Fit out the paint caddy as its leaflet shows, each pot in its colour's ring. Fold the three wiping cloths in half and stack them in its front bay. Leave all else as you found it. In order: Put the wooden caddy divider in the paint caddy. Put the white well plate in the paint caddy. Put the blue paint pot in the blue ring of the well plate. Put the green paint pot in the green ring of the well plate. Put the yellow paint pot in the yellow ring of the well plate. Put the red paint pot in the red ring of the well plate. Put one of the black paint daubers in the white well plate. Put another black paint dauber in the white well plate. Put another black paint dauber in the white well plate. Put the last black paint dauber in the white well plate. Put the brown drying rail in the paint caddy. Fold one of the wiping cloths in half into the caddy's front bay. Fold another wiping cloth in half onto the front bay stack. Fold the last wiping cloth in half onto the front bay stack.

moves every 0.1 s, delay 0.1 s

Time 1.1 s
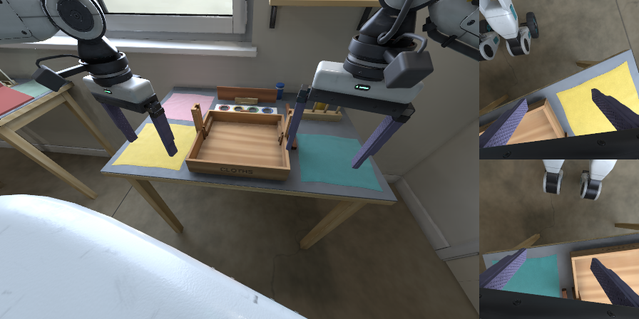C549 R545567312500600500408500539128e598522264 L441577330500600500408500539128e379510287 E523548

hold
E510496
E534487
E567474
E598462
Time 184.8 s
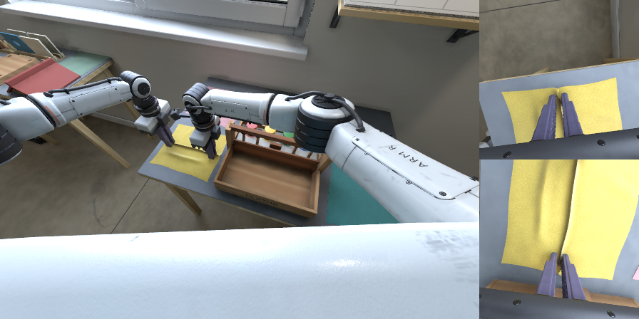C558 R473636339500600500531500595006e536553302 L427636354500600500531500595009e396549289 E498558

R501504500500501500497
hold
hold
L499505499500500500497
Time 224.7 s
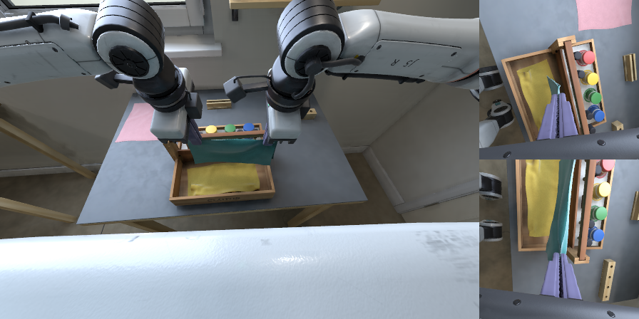C558 R519587318501597524502476597002e593529300 L471587318501597525502475597002e396526290 E498558

B500500533
L501500500 B500500516
R501500500
hold
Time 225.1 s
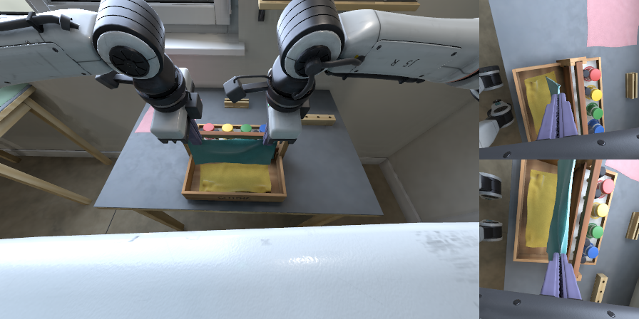C558 R519587318501597524502476597002e593529300 L471587318501597525502475597002e396526290 E498558

L501500500
hold
hold
hold
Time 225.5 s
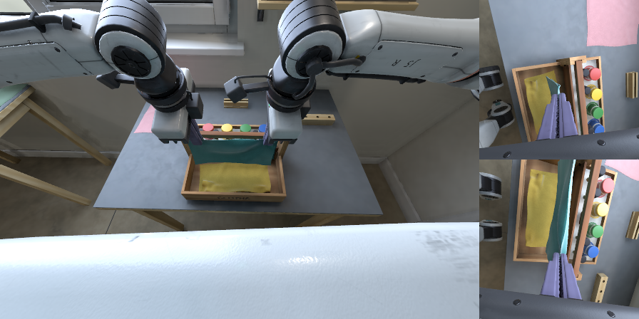C558 R519587318500597524502476597002e593529300 L472587318501597525502475597002e397526291 E498558

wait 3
R500504503504500500500 L500505503503500500500
R500509506507500500500 L500509506506500500500
R501511507508501499500 L500510507508500500500
R501510506508501499500 L500510507509500500500
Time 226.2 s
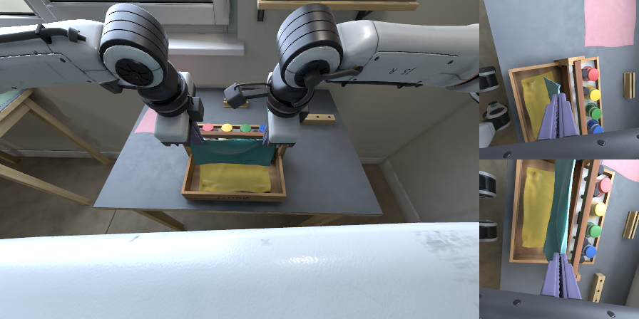C558 R519589319501595531502469595002e593530300 L471589320501595530502470595002e396528291 E498558

R500510506509500500500 L500511507509500500500
R500511507509500500500 L500510508508501500500
R501511507508500500500 L500510508508501500500
R500510507507500500500 L500510508508500500500
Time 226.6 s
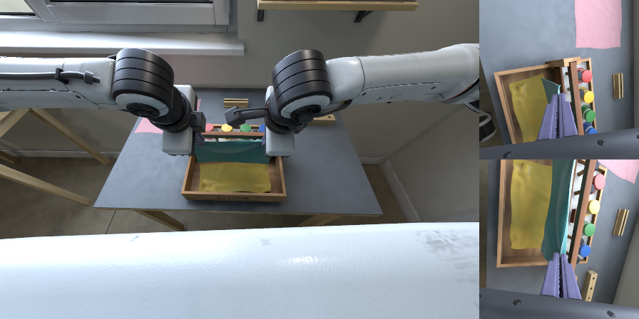C558 R519594323502590543503457590002e593533300 L471594324501590543503457590002e396531290 E498558

R500509507507500500500 L501510507507500500500
R500510508506500500500 L501510508506500500500
R500510508505500500500 L500509508505500500500
R501509508504500500500 L500510508504500500500
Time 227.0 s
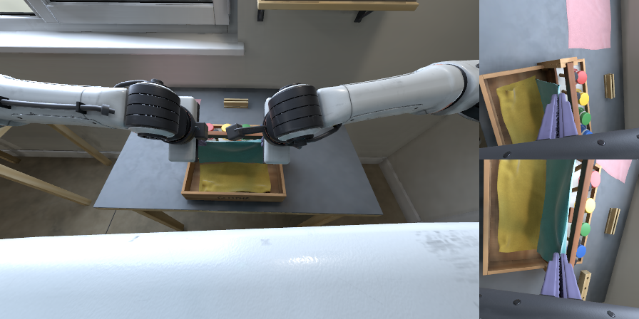C558 R519598326502586551503449586002e592536300 L472598327501586552503448586002e396535291 E498558

R501510506503500500500 L500510507
R500512504 L500511504501500500500
R500512501 L500512501
R500511498 L500512498
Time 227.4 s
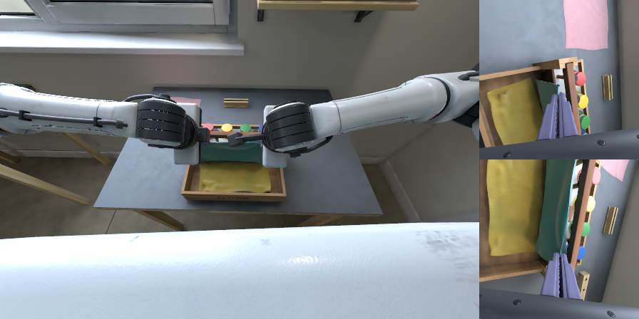C558 R519603328502584554503446584002e592539300 L472603329501584554503446584002e396538291 E498558

R500510495 L500511495
R500510493 L500510493
R500510492 L500509492
R500510492 L500509492
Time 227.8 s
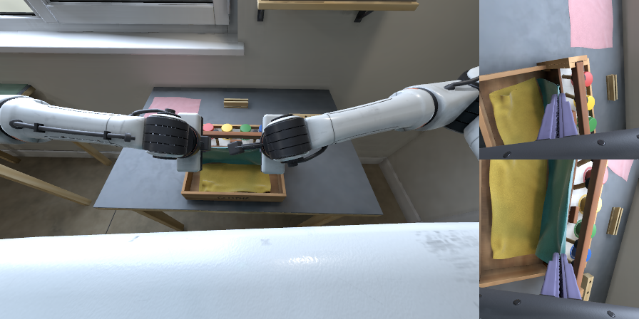C558 R519608326502584554502446584002e592542300 L472608327501584554502446584002e397541291 E498558

R500509492499500500500 L499510491499500500500
R500509491 L499510491e499501500
R500510490499500500500 L499509491499500500500e501502500
R500509491499500500500 L500509491499500500500
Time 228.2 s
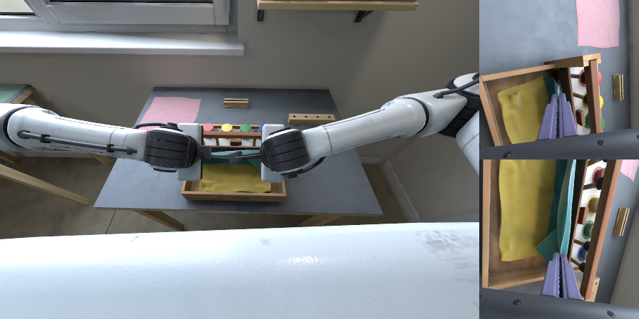C558 R519612322502585553502447585002e591544300 L472612323501585553503447584002e397542291 E498558

R499509491499500500500 L500509491498500500500
R499510491498500500500 L500509491
R500509491 L500509491499500500500
R500509491499500500500 L500509491499500500500
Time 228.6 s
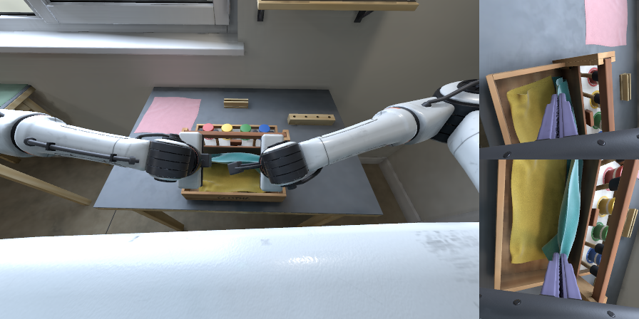C558 R519617318502586551503449586002e590547300 L472616319501586552503448586002e397545290 E498558

R500509491499500500500 L500509491499500500500
R500509491 L500509491499500500500
R500509491499500500500 L500509491499500500500
R500509491 L499510490499500500500
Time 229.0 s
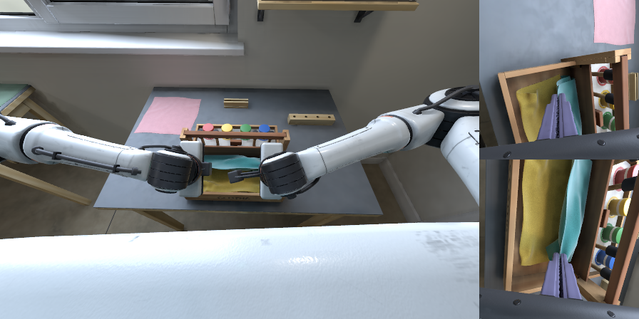C558 R519621314502586550503450586002e589550300 L472620315502586550503450586002e397548290 E498558

R500509491499500500500 L499509490499500500500
R500509491499500500500 L500509491499500500500
R500509490498500500500 L500509491498500500500
R500508489498500500500 L500508490498500500500
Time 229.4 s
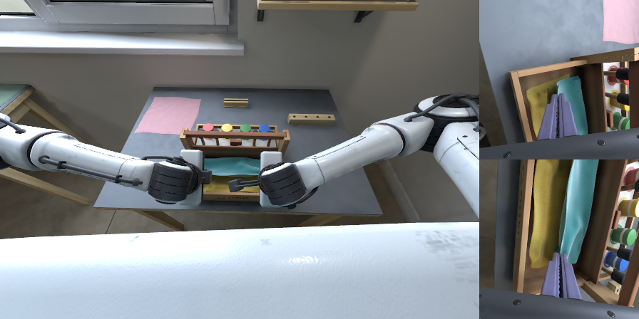C558 R519625310502587549503451587002e588553299 L471625311501587549503451587002e397551289 E498558

R499506489496500500500e499500501 L500506489496500500500
R499505490494500500500 L500505490494500500500
R500504492492500500500 L500504492492500500500
R501503494490500501500 L500503494490500500500
